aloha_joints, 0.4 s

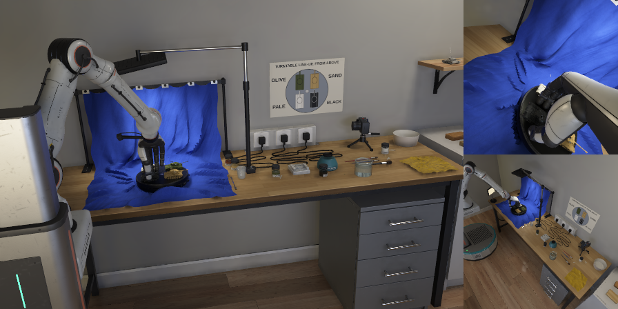R joints 41 26 111 55 32 -105, 572 -296 71, 0 1 -100, 100 3 0, 57, tips 21 27 177, 30 106 178, 6 106 178, -18 106 173, -39 109 155. Torso joints 433. Base. Camera -1154 -342 757, 92 -17 -35, -19 -98 -4
[0.711, 0.462, 1.942, 0.964, 0.563, -1.828, 0.42, 0.021, 0.027, 0.177, 0.030, 0.106, 0.178, 0.006, 0.106, 0.178, -0.018, 0.106, 0.173, -0.039, 0.109, 0.155, 0.433, 0.000, 0.000, 0.000]

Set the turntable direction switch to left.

[0.743, 0.367, 1.853, 0.662, 0.732, -1.572, 0.42, 0.021, 0.027, 0.177, 0.030, 0.105, 0.178, 0.006, 0.105, 0.178, -0.018, 0.105, 0.173, -0.039, 0.110, 0.155, 0.433, 0.000, 0.000, 0.000]
